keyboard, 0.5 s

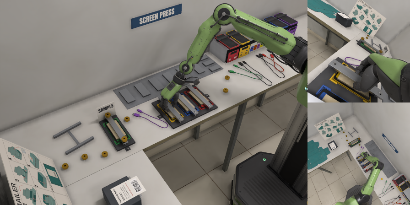R 76 1087 1075, 2 100 -2, -85 1 -53, 22, tips 15 28 125, 23 65 125, 6 64 125, -11 43 55. Base. Camera 1128, 0 70 71, 100 1 0

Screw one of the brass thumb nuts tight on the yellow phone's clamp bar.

> r4 z7 thumb 0 -3 0 index 0 3 0 middle 0 4 0
